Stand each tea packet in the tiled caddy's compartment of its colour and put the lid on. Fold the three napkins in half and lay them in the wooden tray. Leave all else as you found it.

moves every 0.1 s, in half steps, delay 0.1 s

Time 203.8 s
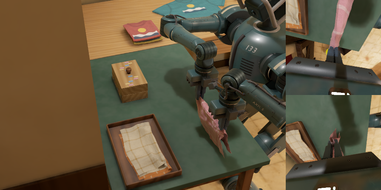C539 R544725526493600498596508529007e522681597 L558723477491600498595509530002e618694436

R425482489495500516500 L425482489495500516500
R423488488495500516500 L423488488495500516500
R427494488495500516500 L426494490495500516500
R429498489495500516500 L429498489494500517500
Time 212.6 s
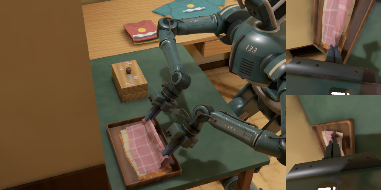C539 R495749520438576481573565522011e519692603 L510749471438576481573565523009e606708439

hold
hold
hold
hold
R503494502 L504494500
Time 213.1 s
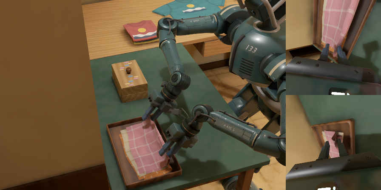C539 R495749520438576481573565522026e519692603 L510749471438576481573565523027e606708439

R510488504 L511488502
R516480505 L516480505
R522474506500500500507 L522474506499500502506
R528466508 L526466507
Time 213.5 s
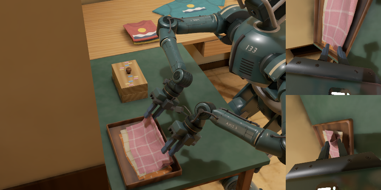C539 R498745521438576481573565522031e519690604 L514745472438576480573565522031e608706438

R531460510500500500518 L531460510501500498518
R536454510502502497500 L537454513503500495500
R539450513503502492524 L540450511503500492524
R545450514504500486500 L545448511503500488500
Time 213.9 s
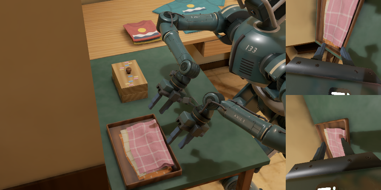C539 R506735523440578482575563522058e520684605 L522735474440578481574563523058e612702437

R547450515506500483519 L547450515505500484519
R549454516507500481500 L547456515505500480500
R548462513505500480500 L545462514505500480500
R538472511504500482500 L538470511506500483500
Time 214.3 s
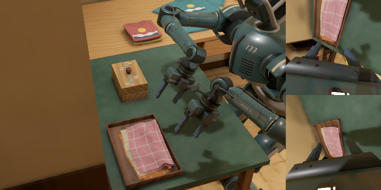C539 R517725526452586485583550525077e520679606 L532725477451586485582551525077e612698437

R528480508504500486500 L530480509505500484500e499482502
R518488504504500490500 L518488504502500489500
R512494503503500495500 L511494502501500494500
R506498501502500497500 L503498502
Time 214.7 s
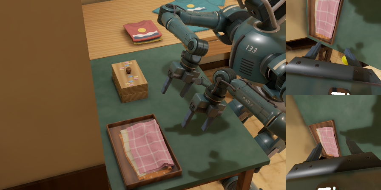C539 R521722528459590487586543526077e521677606 L537722479458590487586544526077e612695437

hold
L500500500
hold
hold
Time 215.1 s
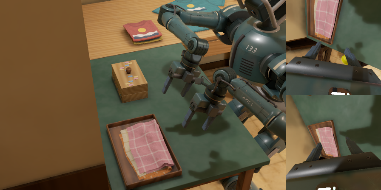C539 R522722528459590487587543526077e521677606 L537722479459590487586543527077e612695437

hold
hold
hold
hold
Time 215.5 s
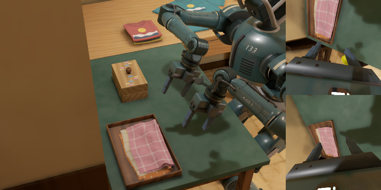C539 R522722528459590487587543526077e521677606 L537722479459590487586543527077e612695437

hold
hold
hold
hold
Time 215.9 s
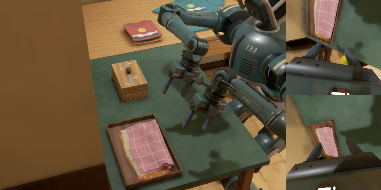C539 R522722528459590487587543526077e521677606 L537722479459590487586543527077e612695437

done
